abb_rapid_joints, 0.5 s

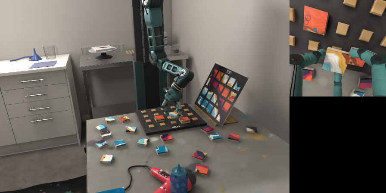R joints -23 0 86 -33 -108 -59, 330 46 81, 0 0 -100, 21 98 0, 58, tips 0 -36 152, 33 19 152, -33 19 152. Torso joints 816. Base. Camera 1561 -316 705, -92 14 -37, 18 98 -6
MoveAbsJ [-23.5,-0.5,85.7,-33.4,-108.2,-58.6], vmax, fine, tool0;
g_MoveTo 57.8;
Set_thumb [0.0,-36.4,151.9];
Set_index [32.5,18.8,152.0];
Set_middle [-32.7,18.9,151.7];
Set_torso [815.7];
Set_base [0.0,0.0,0.0];

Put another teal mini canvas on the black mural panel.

MoveAbsJ [-23.5,0.7,78.1,-32.7,-102.3,-55.8], vmax, fine, tool0;
g_MoveTo 42.8;
Set_thumb [0.0,-31.4,150.6];
Set_index [24.3,15.7,150.0];
Set_middle [-24.2,14.2,149.2];
